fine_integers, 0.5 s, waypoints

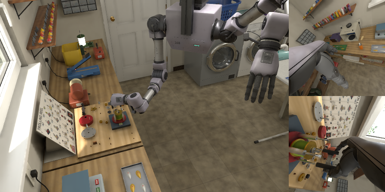R 376 -387 182, -61 -62 -49, 67 -73 10, 42, tips 15 7 125, 24 84 126, 5 45 63, -12 42 56, -28 40 51. L 592 425 635, 0 0 -100, -100 0 0, 96, tips 15 12 123, 26 -105 124, 5 -106 125, -16 -106 122, -40 -102 103. Base. Camera 1357 447 1127, -69 -42 -59, -48 88 -7
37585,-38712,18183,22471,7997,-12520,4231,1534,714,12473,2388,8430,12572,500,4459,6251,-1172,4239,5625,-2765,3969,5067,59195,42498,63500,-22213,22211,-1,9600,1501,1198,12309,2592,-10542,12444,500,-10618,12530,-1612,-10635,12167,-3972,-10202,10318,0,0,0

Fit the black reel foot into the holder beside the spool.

37612,-38782,17238,22470,8000,-12511,2743,1720,2224,12431,2289,6932,12463,500,4461,6242,-1162,4243,5617,-2733,3941,5120,59203,42491,63503,-22212,22212,-2,9600,1500,1194,12310,2592,-10540,12445,500,-10616,12531,-1612,-10635,12167,-3972,-10201,10319,5,6,-1
